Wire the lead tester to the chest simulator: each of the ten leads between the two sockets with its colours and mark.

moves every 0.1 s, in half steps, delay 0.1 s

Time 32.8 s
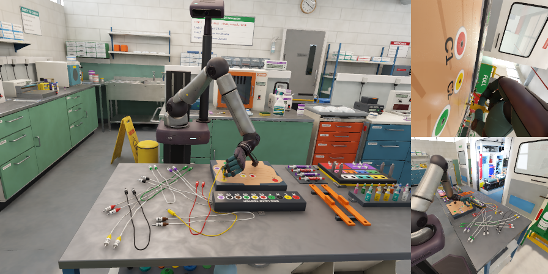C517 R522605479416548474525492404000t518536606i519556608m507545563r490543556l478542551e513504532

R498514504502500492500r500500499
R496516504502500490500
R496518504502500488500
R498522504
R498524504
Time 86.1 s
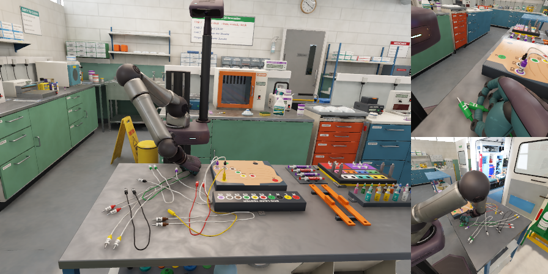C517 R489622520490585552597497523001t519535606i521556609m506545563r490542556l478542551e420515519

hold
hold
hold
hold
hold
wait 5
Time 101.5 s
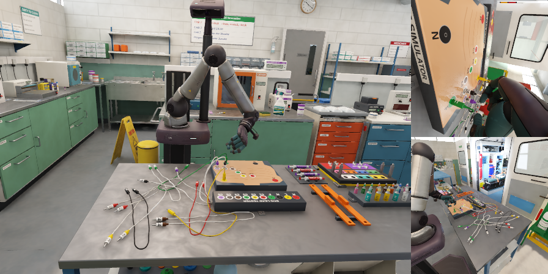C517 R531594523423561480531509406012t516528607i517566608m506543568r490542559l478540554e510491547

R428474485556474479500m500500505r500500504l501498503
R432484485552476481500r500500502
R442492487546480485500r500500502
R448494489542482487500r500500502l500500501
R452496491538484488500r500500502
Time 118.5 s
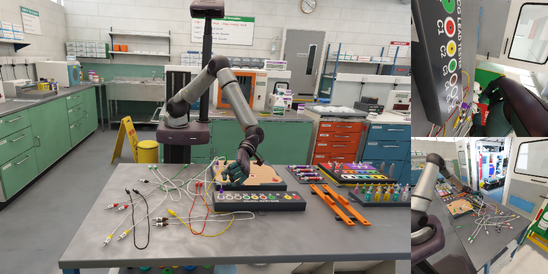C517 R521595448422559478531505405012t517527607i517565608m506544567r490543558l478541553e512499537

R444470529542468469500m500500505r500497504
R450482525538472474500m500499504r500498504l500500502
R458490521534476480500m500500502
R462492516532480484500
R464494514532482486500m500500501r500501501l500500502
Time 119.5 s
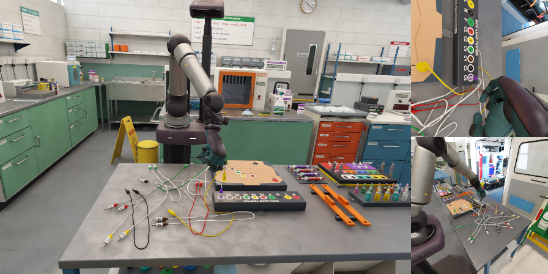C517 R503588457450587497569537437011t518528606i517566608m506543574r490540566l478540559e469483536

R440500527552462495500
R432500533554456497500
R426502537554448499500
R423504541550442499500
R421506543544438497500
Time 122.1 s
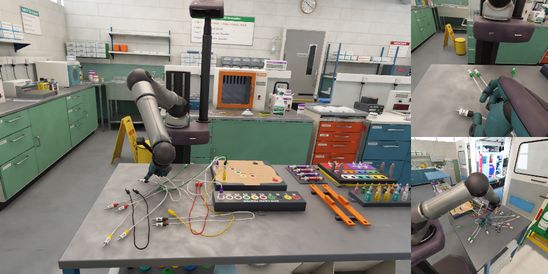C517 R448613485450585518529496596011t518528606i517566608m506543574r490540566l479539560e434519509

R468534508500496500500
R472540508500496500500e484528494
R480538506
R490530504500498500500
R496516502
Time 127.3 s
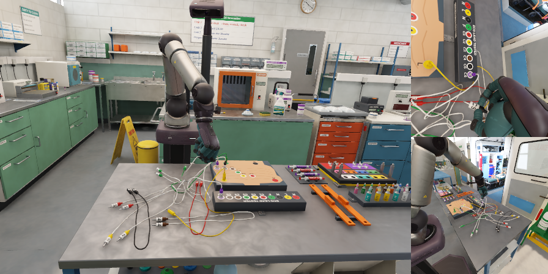C517 R501582457457590502569535436000t519535606i519555608m507545563r490543556l478542550e463481539

R536508486468522510500t501514493i503487492
R536508488468520510500t501512494i502489493
R536510486470520512500t501511495i502490494
R538512486470520514500t501512494i502489493
R538516484470524516500t501510495i502490494
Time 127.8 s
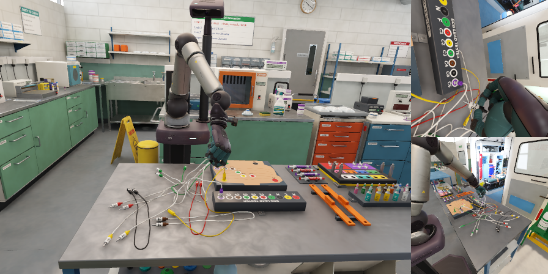C517 R509584453449585487554520419000t519535606i519555608m507545563r490543556l478542550e480481542

R546524481466526520500t500507496i500493495
R552534477462530522500t501509495i498491494
R552548477462530524500i496492495e618580467
R544558481468528522500t502510495
R528560488478520516500t502512494i499489494
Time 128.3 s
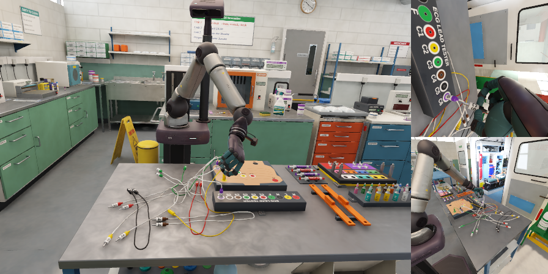C517 R521591447432570479532502405000t518534606i521555608m507545563r490543556l478542550e508495538

R516552496488512510500t502508496i499493496
R504532500
R500514502
hold
hold
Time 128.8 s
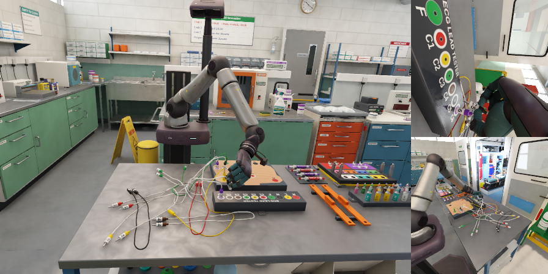C517 R524599446426564479525497403000t520534606i519555608m507545563r490543556l478542550e515502536

R498504500500500508500
R500508500502500516500
R502512500504500524500
R500510500504500526500
R500510498504500524500
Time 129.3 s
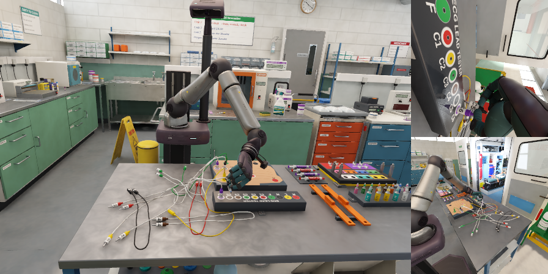C517 R524600446421558480525500403000t520534606i519555608m507545563r490543556l478542550e518505535

R500508498504498520500
R498508500502498514500
R498508502
R498510502500500502500
R498508502
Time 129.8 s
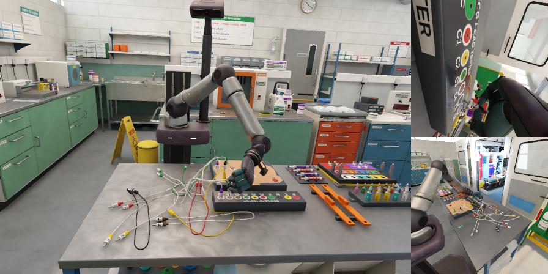C517 R524603445414547480525506403000t520534606i519555608m507545563r490543556l478542550e522511533

R498508502
R498506502
R498504502
hold
hold
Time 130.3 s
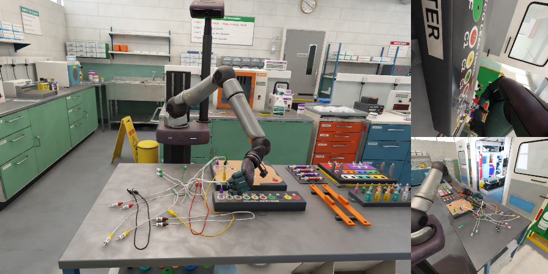C517 R524604445414547480525506403000t520534606i519555608m507545563r490543556l478542550e522512533

R504500504t500511495i502490494
R508502506t500512494i502489493
R508504506t501513494
R504506504t501514493i502487491
R500508506t501516492i501483488
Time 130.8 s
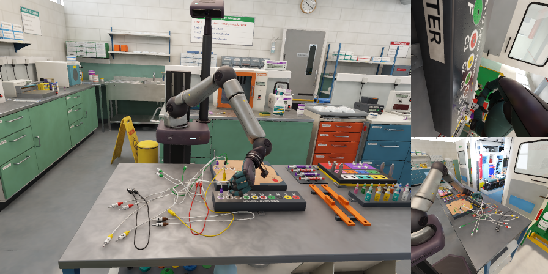C517 R525604446414547480525506403000t519535606i521556609m507545563r490543556l478542550e522513533

R500512506t502518489i501481485
R498514506502500496500t504520488i504479484
R498516506502500492500t504522486i505478483
R496518506504500490500t505524484i506476481
R498520506504500488500
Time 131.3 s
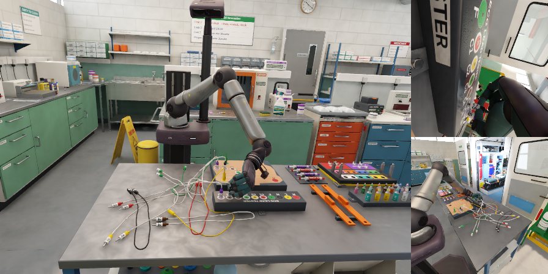C517 R525606446415549480525505403000t517536606i518556609m507545563r490543556l478542550e523513532

R498522506i506476480
R498524506
R498524506t505523484i506476481
hold
R498516506
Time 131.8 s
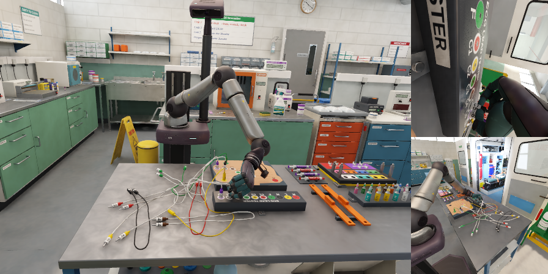C517 R525608446417553481525505403000t516536606i518556609m507545563r490543556l478542550e522513532

hold
hold
R498520506
R498524506
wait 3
R498512502t505520488i505479485
R498504500t504516491i504483488m500501499
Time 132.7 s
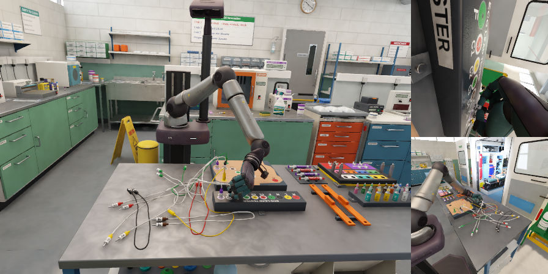C517 R525609446417553481525504403000t515536605i518556609m507545563r490543556l478542550e522513532

R498500500t504512494i503486491r500500499
R498496500t503509496i502490494
Rt503507497i502491495
R498496502t502506498i501493496m500499501
Rr500500501
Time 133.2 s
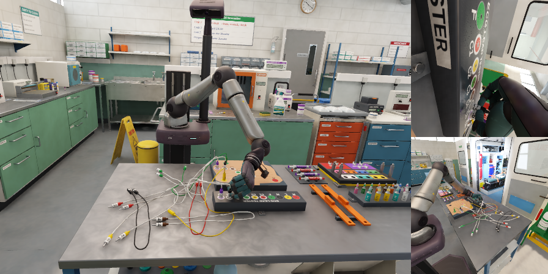C517 R525608446417553481525506403001t516535606i519555609m507546562r490543555l478542550e522513532

Rt501505498i501494497
Rt501503499i501496498m500500501l501499501
Rt501502499i501497498m500500502r500500501
R500496502t500501500i500499500m500500501l500500501
R504492502t500499500i500501500m500500499r500500499l500501499
R516474504t500497500i500503500
R524454506502500498500t499495499i499505499
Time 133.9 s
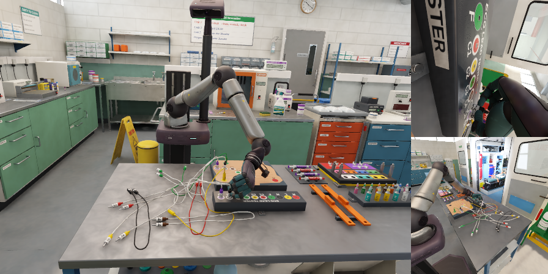C517 R526607446417553482525506403002t517533607i519556609m507545563r490543556l478542551e521512532

R518434504516494488500t500492500i499510499m500499505r500499502l501498502
R500426498530486478500t501497500i499508499r500498506l501497506
R474440488542482469500i500504499m500501507r500498505l500498504
R456462483548482465500m500500506r500498504l500499505
R450484481550484467500m500500505r500499505l500500504
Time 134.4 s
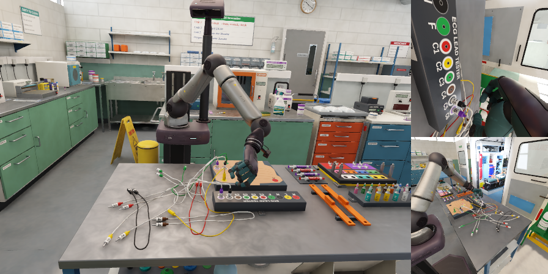C517 R527595445426566487535520408012t517528606i518566608m507544569r490541561l478539555e510501532

R452490479548484471500m500499504
R454494481546484475500r500501503
R454496481546486477500r500500502l501500501e405522439
R450498479550484479500
R444500477552482479500
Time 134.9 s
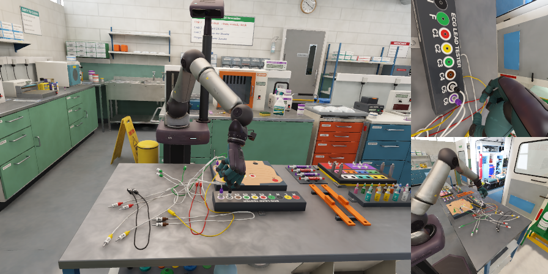C517 R518594441441580507551544426011t518528606i518566608m507544574r490540566l479539559e487497522

R436502475550476479500
R428504473546470477500
R422506473536464472500
R420508473526458464500
R422512477515456456500
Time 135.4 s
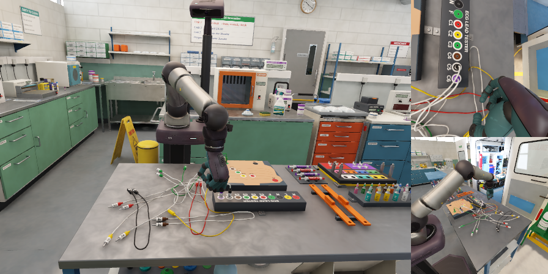C517 R503595435452584525572554457011t518528606i518565608m507544574r490540566l479539559e469510508

R426518479507454450500
R430526479503456444500
R432534481503456442500
R440542483503460444500
R450548485505466450500
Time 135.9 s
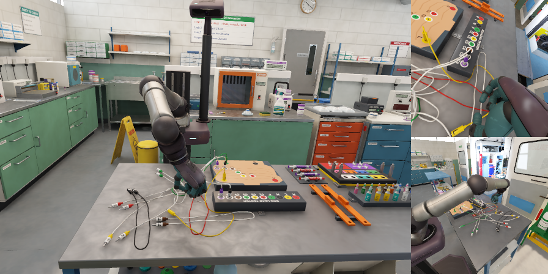C517 R488601428485597519598517493011t518528606i518566608m507544574r490540566l479539559e445529501

R462548490506474462500
R474546494504480474500
R486542500502488486500
R492538502502494492500
R496526502
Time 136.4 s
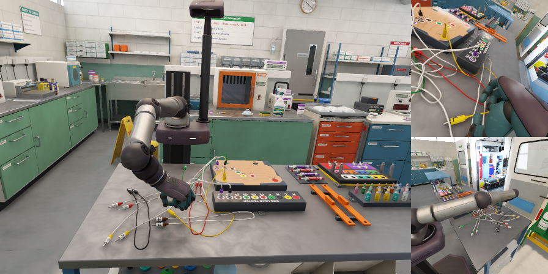C517 R483611426501598521600497507011t518528606i518565608m507544574r490540566l479539559e445546497

hold
R500502504
hold
hold
R490508514
R480518526
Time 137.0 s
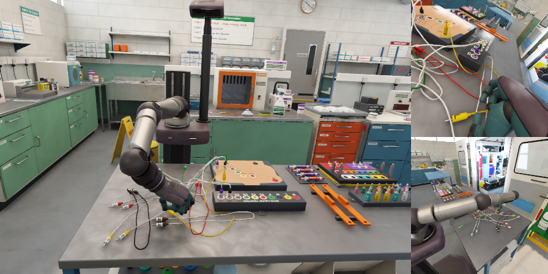C517 R483614426502598521600496508011t518528606i518566608m507544574r490540566l479539559e446550496

R474532532
R478538530
R486538520
R492530512
R496518506
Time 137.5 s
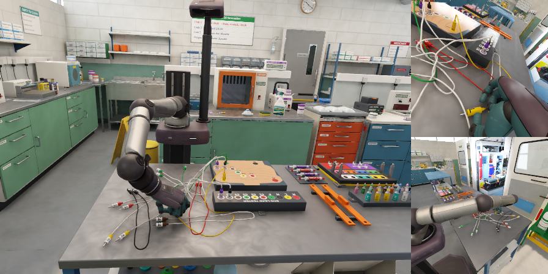C517 R479620431502598521600496508011t518528606i518565608m507544574r490540566l479539559e438547499

R498508504
R498504504500500502500
hold
hold
Rt499504501i500495500
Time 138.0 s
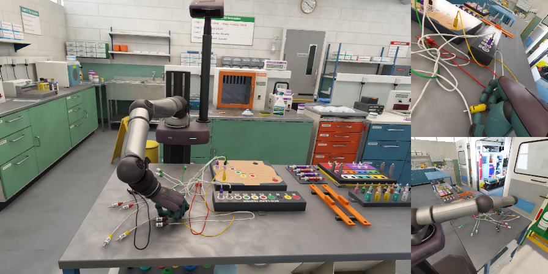C517 R478622431501598521600497508010t518529606i518566608m507544574r490540566l479539559e438548499

Rt500504501
Ri501495500
Ri501495500
Rt500502500i501495500
Rt500498500i500499500
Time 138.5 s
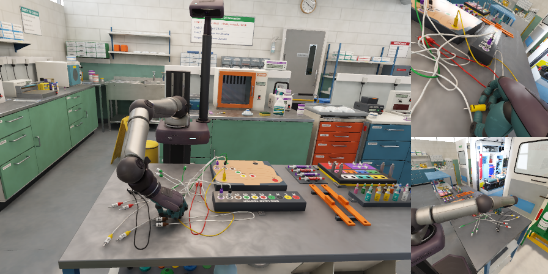C517 R478622431501598521600497508005t518532606i519560608m507544574r490540566l479539559e438548499

Rt500503499i500496498m500500499r500501499
Rt500508497i501493496m500500497r500500497l500500497
Rt501510496i502491495
Ri502492496m500500497r500500497
Rt500509497m500500497r500500497l501500498
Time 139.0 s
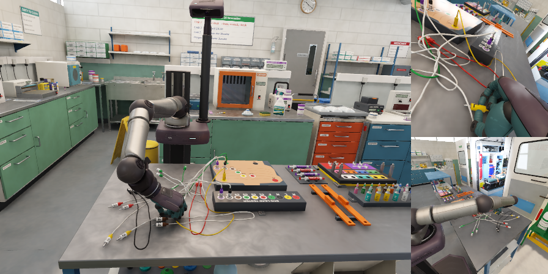C517 R478622431501598521600497508001t518534605i519556607m507544571r491540564l479539557e438548499

Ri500492497m500500497l501501498
Rm500500497r500500497l501501498
Ri501491496m500500497r500500497l500500498
hold
Rt501509496m500500497r499501497l500500498
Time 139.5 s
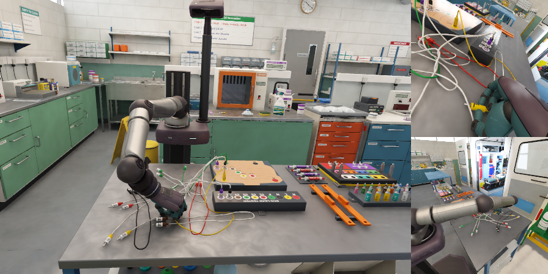C517 R478622431501598521600497508000t518535606i519556607m507544567r491540560l479540554e438548499

hold
hold
Rm500501498r500501499l500501499
hold
hold
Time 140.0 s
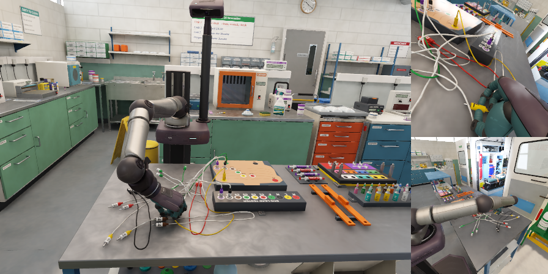C517 R478622431501598521600497508000t518535606i519556607m507544563r490541557l479541552e438548499

R504500498r500502499l500501499
R512496488
R518490480
R522482476t500508496i502492496
R522468480t500505498i501495498
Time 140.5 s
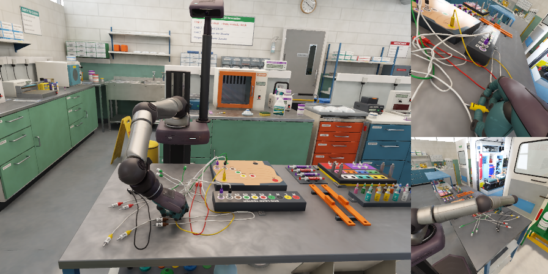C517 R480622428501598521600497508001t519534606i519556607m507545563r490543556l478542551e442550497

R522452486500502500500
R534446484500518500500l500500501
R554450475498538500500m500500501
R570466469498556500500i501495498
R572478467498566498500e476450512
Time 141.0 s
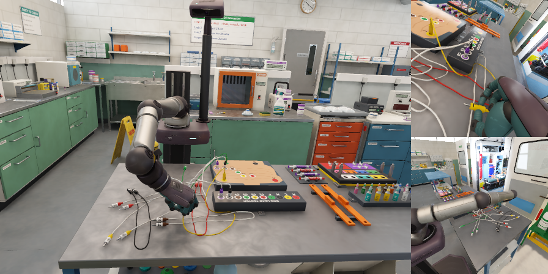C517 R489612423504598521600497493001t518534606i519556608m507545563r490543556l478542551e447547496

R568490469500570498500t500506497i501494497e478454516
R562494471500574498500t500507497i501493496m500500499
R560496473498574500500t500508496i501492495l501500500
R556498475498574500500t500509496i501491495
R554500477498572500500t500510495i502491495
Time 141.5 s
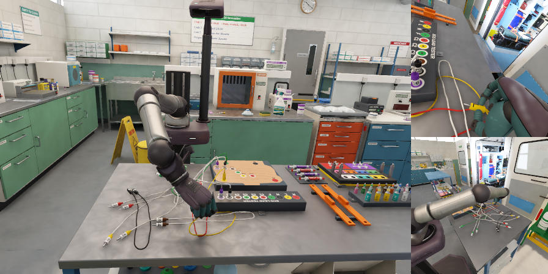C517 R505610416514598516582498442001t518534606i519556608m507545563r490543556l478542551e443535500

R552500477498570500500
R550500479498566500500
R548502479498562500500
R546502481498556500500
R544504481498552500500
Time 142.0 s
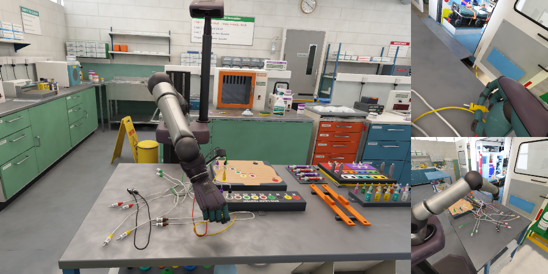C517 R517611411520598507542498409001t518534606i520556608m507545563r490543556l478542551e456521502

R542504481498550500500
R540506484498546500500
R542508481498542500500
R542512481500540500500
R540522484500536500500t501509496
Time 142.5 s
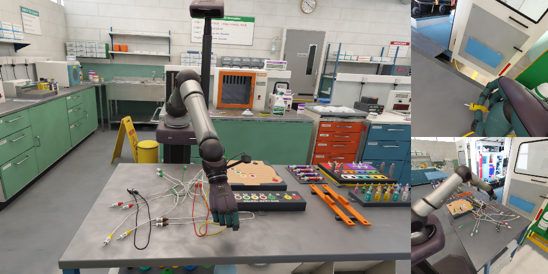C517 R527613406521598498507497400001t518534606i520556608m507545563r490543556l478542551e483517506

R536530486500532500500t501510495
R526538490498524500500
R516540494498516502500t500507497i500494497l500500499
R506532500t500504498i500496498
hold
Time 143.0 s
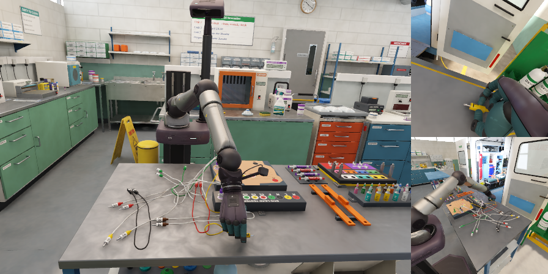C517 R533620403520598494487497401001t518534606i519556608m507545563r490543556l478542551e502526508

Rm500500501l500500501
R498500502
hold
hold
hold
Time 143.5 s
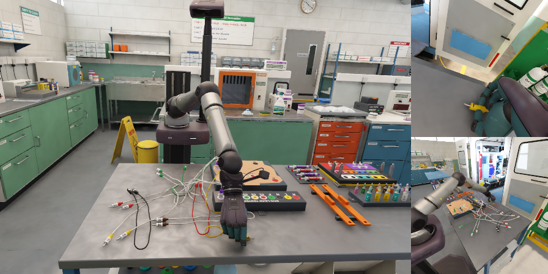C517 R534622403520598494487496401001t518534606i519556608m507545563r490543556l478542551e504528508

hold
hold
hold
Rt500503499i500497499
Rt500501500i500499500
Rt500498500i500502500
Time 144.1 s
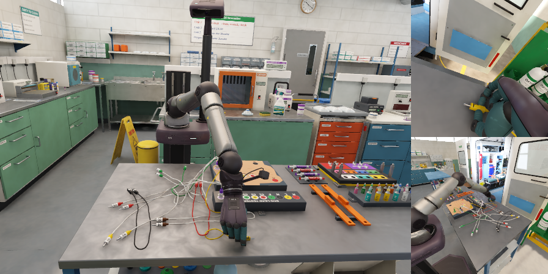C517 R534622403520598494487496401001t518534607i519556608m507545563r490543556l478542551e504528508

Rt500495501i500504499
R498498502t500492500i499509499m500499502r500499502l500499501
Rm500499506r500497503l500498503
Rt499495500r500498506l501498505
Rt499498500i500501500m500500506r500499504
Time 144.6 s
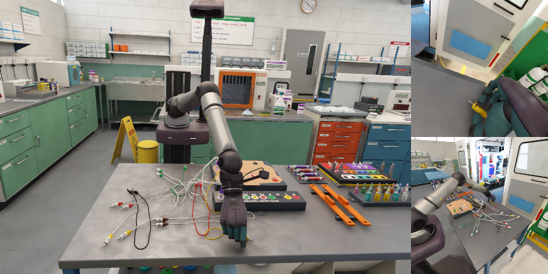C517 R534622403520598494487496401013t518526607i518565608m507544567r490541558l478540553e504528508

Rm499500505r500500503l500500503
Rr500500502l500500502
Rm500500503r500500502
Rt500501500r500500502l501500502
Rr500500502
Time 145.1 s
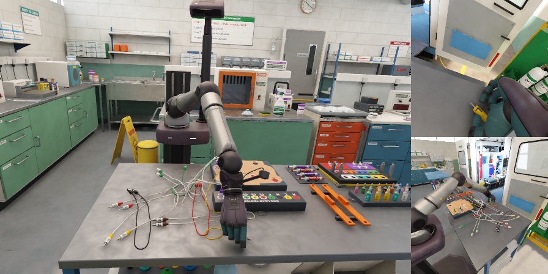C517 R534622403520598494487496401014t517525607i518566608m506543573r490541563l478540558e504528508

Rr500500502
R496488504500504498500t499501499l500499501
R490466506500510498500
R478446510500522496500t500502500
R460440518498538494500
